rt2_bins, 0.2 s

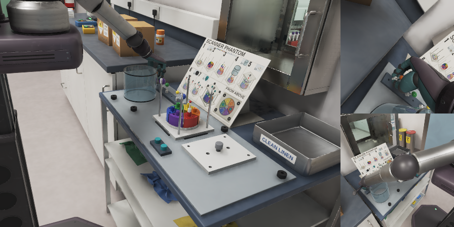R 570 433 845, 8 -12 -99, 98 18 6, 4, tips 15 34 123, 24 53 125, 6 52 125, -10 40 60, -21 40 54. Base. Camera 48 -814 1317, 39 81 -44, 91 -41 6

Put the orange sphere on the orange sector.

0 128 124 164 128 128 120 255 128 131 127 127 127 128 128 126 127 128 129 127 128 129 127 128 128 128
